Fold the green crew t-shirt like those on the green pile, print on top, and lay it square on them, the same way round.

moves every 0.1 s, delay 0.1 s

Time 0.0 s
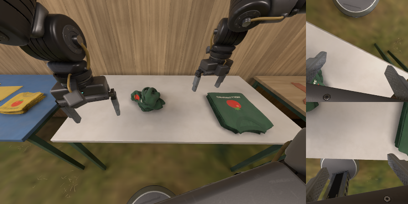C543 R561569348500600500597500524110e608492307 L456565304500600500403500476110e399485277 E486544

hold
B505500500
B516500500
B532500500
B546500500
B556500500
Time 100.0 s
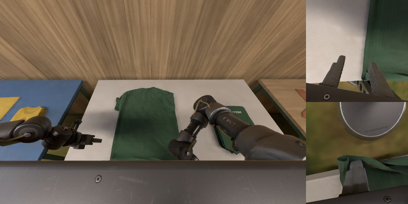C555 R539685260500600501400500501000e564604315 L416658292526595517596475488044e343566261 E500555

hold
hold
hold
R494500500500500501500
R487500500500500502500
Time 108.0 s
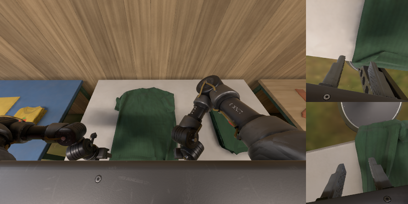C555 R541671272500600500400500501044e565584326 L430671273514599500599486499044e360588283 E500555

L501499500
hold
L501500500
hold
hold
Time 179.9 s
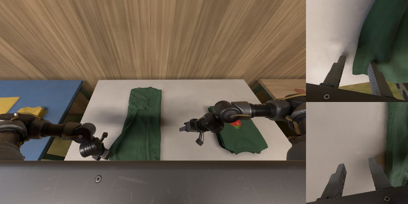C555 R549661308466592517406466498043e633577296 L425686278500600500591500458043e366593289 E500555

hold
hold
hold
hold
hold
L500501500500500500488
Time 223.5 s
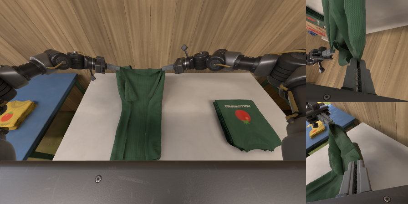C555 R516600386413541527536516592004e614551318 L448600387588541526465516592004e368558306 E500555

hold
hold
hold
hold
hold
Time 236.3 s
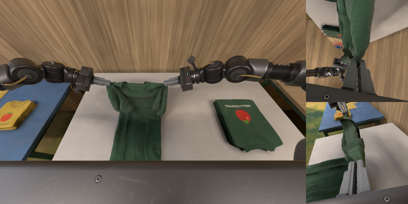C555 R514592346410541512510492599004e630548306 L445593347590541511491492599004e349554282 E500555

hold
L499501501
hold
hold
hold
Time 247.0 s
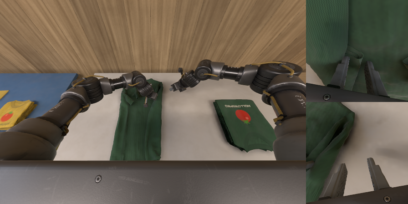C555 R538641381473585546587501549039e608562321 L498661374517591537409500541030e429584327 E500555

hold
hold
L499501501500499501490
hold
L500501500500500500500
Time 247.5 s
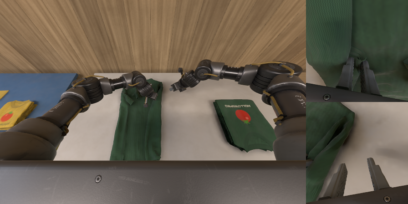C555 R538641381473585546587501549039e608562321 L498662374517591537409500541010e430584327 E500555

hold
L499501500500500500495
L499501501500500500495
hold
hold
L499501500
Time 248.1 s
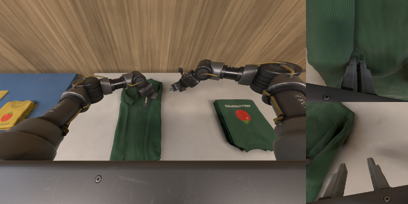C555 R538641381473585546587501549039e608562321 L498662374517591537409500541004e429584327 E500555

L499501500500500501490
hold
hold
hold
hold
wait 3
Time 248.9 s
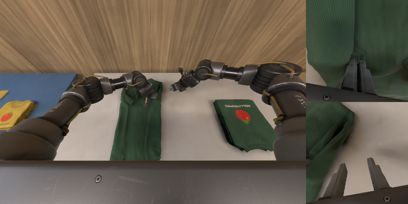C555 R538641381473585546587501549039e608562321 L498661374517591537409500542004e430584327 E500555

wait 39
L499500501
L498498501
L496495502
L494492504
L491490506e492491503
L489492507500501499500e490490503
L488495508500503499500e488494501
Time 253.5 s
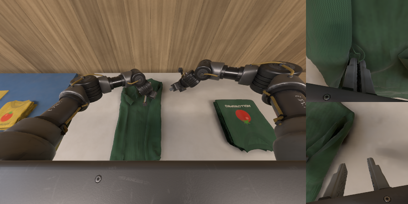C555 R538641381473585546587501549039e608562321 L495658376516591537409500541004e427580328 E500555

L489500508500506500500e489496500
L489505507500509500500
L492506506500509500500
L494505504500507500500
L497503502
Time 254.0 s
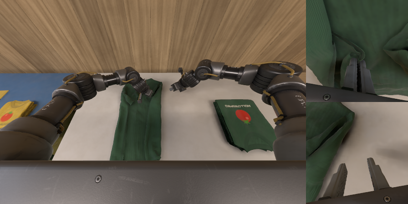C555 R538641381473585546587501549039e608562321 L490659379521591535415500552004e422579328 E500555

hold
hold
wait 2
L500500500500500500510
hold
hold
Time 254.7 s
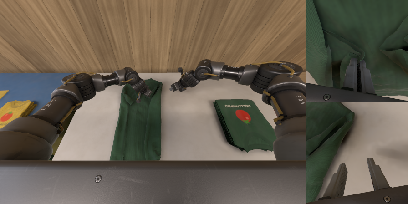C555 R538641381473585546587501549039e608562321 L490660380522591534415500553005e422580328 E500555

hold
L500499499500500500515
hold
hold
hold
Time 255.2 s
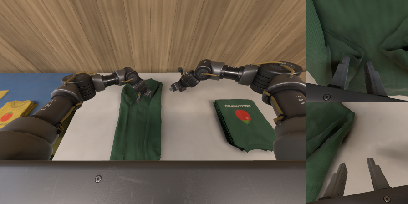C555 R538641381473585546587501549039e608562321 L490660380522591534415500553029e422579328 E500555

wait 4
L499493499500497500500
L499485498499493500505
L497476497498488501500
L496473496498485501506
L495479497498482501500
L493490497498480501500
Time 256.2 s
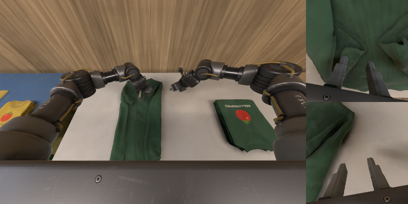C555 R538641381473585546587501549039e608562321 L488650378515592536407500538035e423575330 E500555

L491496498498480501500
L490498499499480500503
L489499499499480500500e507498501
L487499498499480500500e508492503
L486499499499481500500e506488504
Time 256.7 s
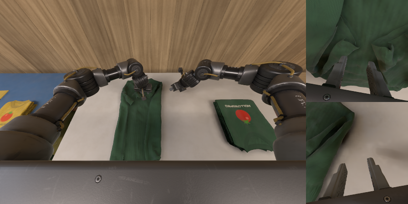C555 R538641381473585546587501549039e608562321 L484649377502593536400501504038e428574330 E500555

L485499499498482500500e505487504
L487500499498484500500e505489503
L490499499499488500503e503492502
L494500499
L497500500500498500500
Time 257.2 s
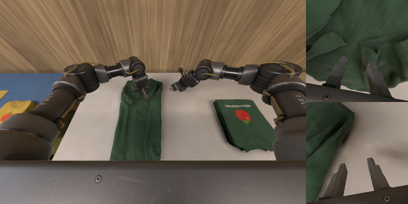C555 R538641381473585546587501549039e608562321 L478648377492594534403500477041e429570332 E500555

L499500500
hold
hold
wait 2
L499504499
L498510499
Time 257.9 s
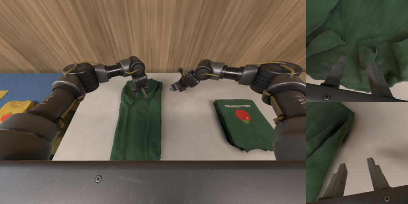C555 R538641381473585546587501549039e608562321 L477649377492594533403500477041e429570331 E500555

L497517499
L496520500
L497522502
L497521505
L498518505
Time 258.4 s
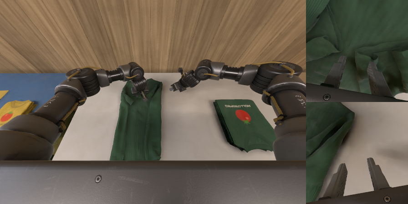C555 R538641381473585546587501549039e608562321 L476658378492594533403500477041e429576330 E500555

L499513505
hold
L500502501500500500497
hold
hold
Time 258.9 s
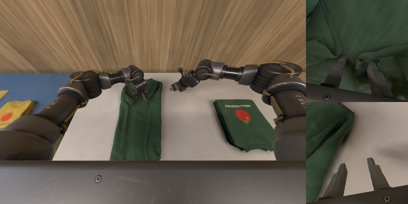C555 R538641381473585546587501549039e608562321 L475662379492594533403500477038e430577330 E500555

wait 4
L500500500500500500503
L501501500
hold
hold
L500500499500500500497
hold
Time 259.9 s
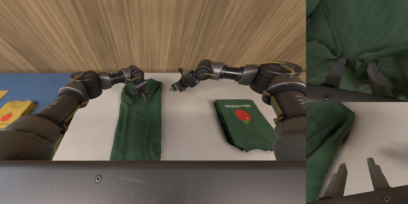C555 R538641381473585546587501549039e608562321 L476662379492594533403500477041e430578330 E500555

hold
hold
hold
L500501500500500500490
L499501500500500500490
L500501500500500500497
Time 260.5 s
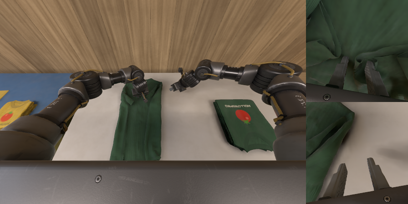C555 R538641381473585546587501549039e608562321 L476662379492594533403500477028e430578330 E500555

hold
hold
hold
L500500500500500500490
L500500500500500500490
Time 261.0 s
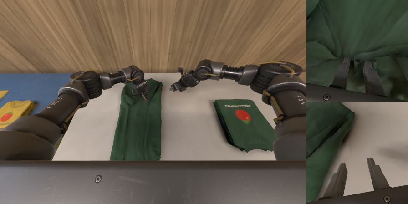C555 R538641381473585546587501549039e608562321 L476662379492594533403500476019e430578330 E500555

L500500500500500500497
hold
L500501500500500500493
L500501500500500499493
hold
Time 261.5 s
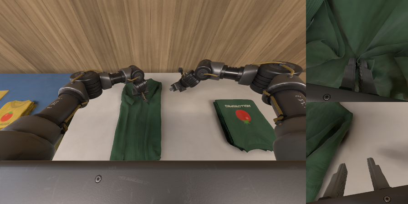C555 R538641381473585546587501549039e608562321 L476662379492594533403500476005e430578330 E500555

L500501500500500500500
hold
L500501500500500500490
hold
hold
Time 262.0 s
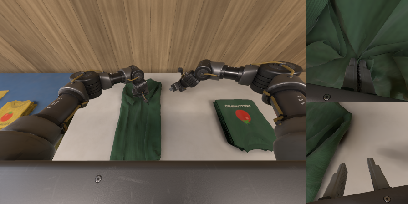C555 R538641381473585546587501549039e608562321 L476662379492594533403500477004e430578330 E500555

hold
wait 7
L499498501
L499495501
L499490502
L499488502
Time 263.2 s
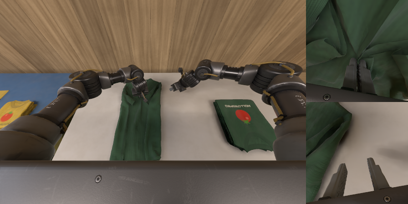C555 R538641381473585546587501549039e608562321 L475660379492594533403500477004e429577330 E500555

L499488502
L499491501
hold
hold
hold
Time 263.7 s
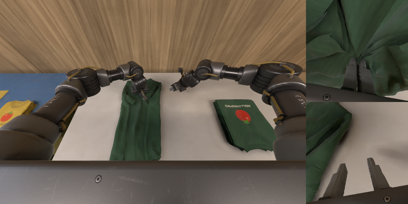C555 R538641381473585546587501549039e608562321 L475657380492594533403500477004e429575330 E500555

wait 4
L500503499
L501507499
L501510498
L501509498
L501506498
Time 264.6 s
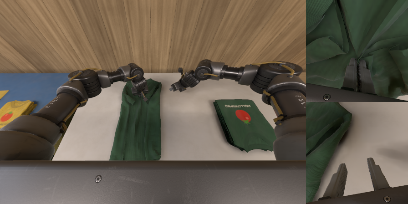C555 R538641381473585546587501549039e608562321 L475660379492594533403500476004e429577330 E500555

hold
L500500500
hold
hold
hold
L500500500500500500518
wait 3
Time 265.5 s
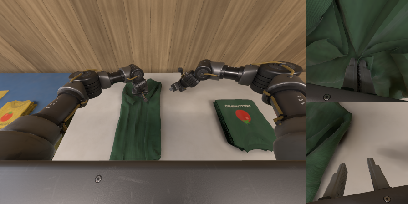C555 R538641381473585546587501549039e608562321 L476660379492594533403500477011e429577330 E500555

hold
hold
L500499499500500500522
hold
hold
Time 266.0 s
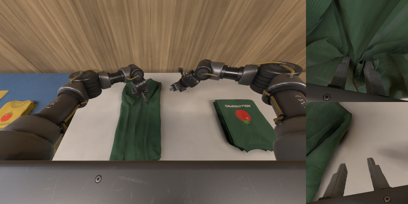C555 R538641381473585546587501549039e608562321 L476660379492594533403500477043e429577330 E500555

hold
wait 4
L500495499
L500490498e497492502
L500483497e497489503
L499479496e496488503
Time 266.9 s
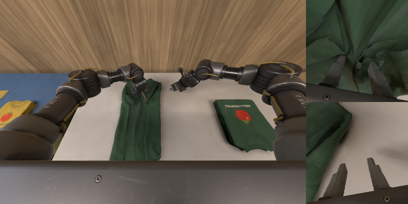C555 R538641381473585546587501549039e608562321 L476657378492594533403500477044e429575330 E500555

L500481496e497489503
L499486497
L500493498
L500497499
hold
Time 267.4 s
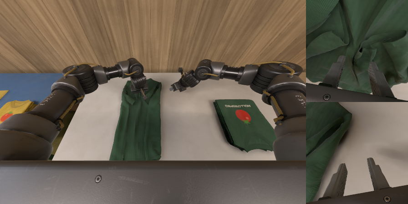C555 R538641381473585546587501549039e608562321 L475651377492594533403500477044e427571331 E500555

hold
L496502500500500500497
L492505500
L487510501
L485514502
L487518503500500500491
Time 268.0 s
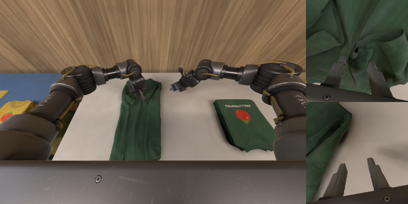C555 R538641381473585546587501549039e608562321 L471654378492594533403500477041e424573330 E500555

L492519504
L497517505
L499512504
L500506503
hold
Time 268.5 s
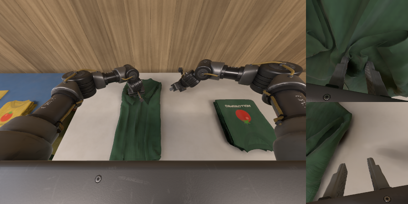C555 R538641381473585546587501549039e608562321 L469661380492594533403500477032e423577329 E500555

hold
hold
L500500500500500500490
hold
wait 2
L500501500500500500497
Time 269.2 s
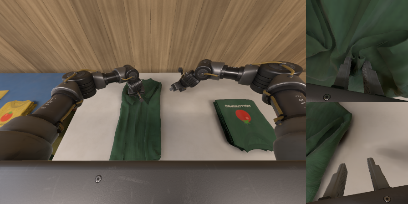C555 R538641381473585546587501549039e608562321 L469661380492594533403500477022e423577329 E500555

hold
L501500500500500500490
hold
L500500500
hold
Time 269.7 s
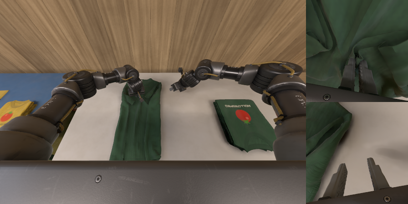C555 R538641381473585546587501549039e608562321 L469661380492594533403500477009e424577329 E500555

L500500499500500500495
L500500499
hold
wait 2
L500500500500500500490
hold
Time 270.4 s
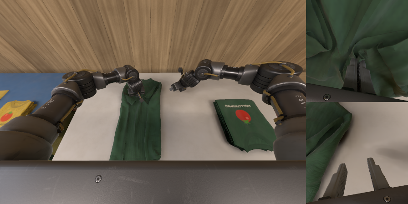C555 R538641381473585546587501549039e608562321 L469661380492594533403500477003e424577329 E500555

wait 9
L499498501
L499495501500501500500
L499490502500502500500
L498488503500503500500
L498486504500504500500
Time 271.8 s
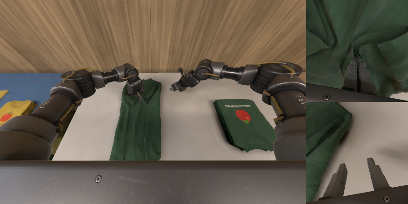C555 R538641381473585546587501549039e608562321 L469658380493594533402500479003e422575330 E500555

L498487503
L499489502500503500500
L499492502
hold
hold
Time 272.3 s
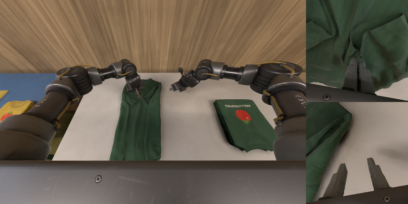C555 R538641381473585546587501549039e608562321 L468653382495594534401500483003e421572330 E500555

hold
hold
R492500499499503499500 L495495502501504500500
R483500498498506499500 L490489505502509500500
R471500497497511499500 L483482508502514500500e473484498
